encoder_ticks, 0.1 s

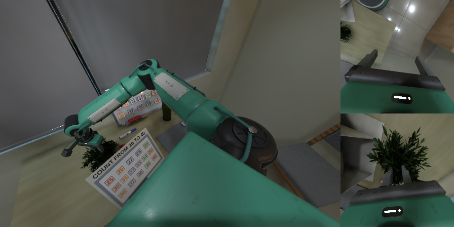R joints 92 18 -113 91 -88 68 -52, 589 -39 914, 0 0 -100, 83 55 0, 26. L joints 154 66 -134 93 114 -105 21, 505 498 1303, 0 0 -100, 0 100 0, 110. Torso joints 695. Base. Head -50 45. Camera 108 -60 1488, 45 -54 -71, -77 -64 0
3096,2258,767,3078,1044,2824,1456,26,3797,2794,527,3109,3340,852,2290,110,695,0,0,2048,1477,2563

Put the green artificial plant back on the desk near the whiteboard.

3113,2263,777,3087,1056,2840,1456,16,3798,2795,527,3111,3340,852,2291,110,696,0,0,2048,1477,2563
